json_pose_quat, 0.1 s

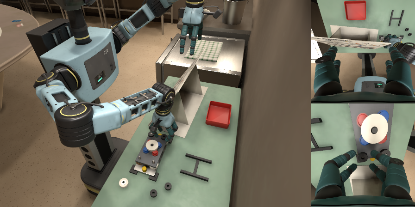R 446 -114 78, 0 0 -100, -99 10 0, 32, tips 19 -24 131, 19 24 131, -19 23 131, -19 -23 131. L 491 88 402, 0 0 -100, 0 -100 0, 112, tips 19 66 131, 19 -66 131, -19 -66 131, -19 66 131. Base. Camera 637 -611 729, -30 68 -67, 93 37 -5
{"right": {"position": [0.446, -0.114, 0.078], "rotation": [0.001, 0.669, -0.743, 0.000], "gripper": 0.032, "thumb": [0.019, -0.024, 0.131], "index": [0.019, 0.024, 0.131], "middle": [-0.019, 0.023, 0.131], "ring": [-0.019, -0.023, 0.131]}, "left": {"position": [0.491, 0.088, 0.402], "rotation": [0.000, -1.000, 0.000, 0.001], "gripper": 0.112, "thumb": [0.019, 0.066, 0.131], "index": [0.019, -0.066, 0.131], "middle": [-0.019, -0.066, 0.131], "ring": [-0.019, 0.066, 0.131]}, "base": [0.000, 0.000, 0.000]}

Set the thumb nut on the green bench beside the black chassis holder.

{"right": {"position": [0.445, -0.114, 0.082], "rotation": [0.001, 0.435, -0.901, -0.001], "thumb": [0.019, -0.023, 0.131], "index": [0.019, 0.025, 0.131], "middle": [-0.019, 0.024, 0.131]}, "left": {"rotation": [0.001, -1.000, 0.000, 0.000]}}
